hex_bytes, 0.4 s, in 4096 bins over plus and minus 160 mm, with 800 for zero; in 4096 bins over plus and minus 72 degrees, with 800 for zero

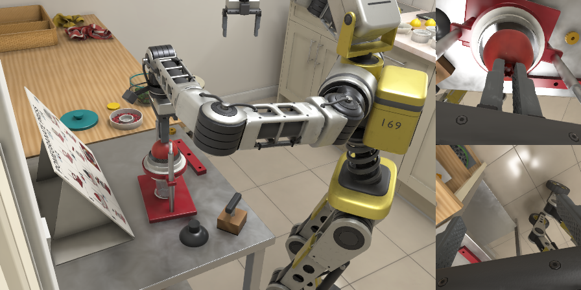R 103 513 1489, 0 100 0, 99 0 16, 103. L -113 595 921, 0 100 0, -34 0 94, 11. Base. Camera 803, 2 56 83, 100 -4 0

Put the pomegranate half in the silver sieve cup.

8008008008008008001007FD8078F8800800800EAB800800800
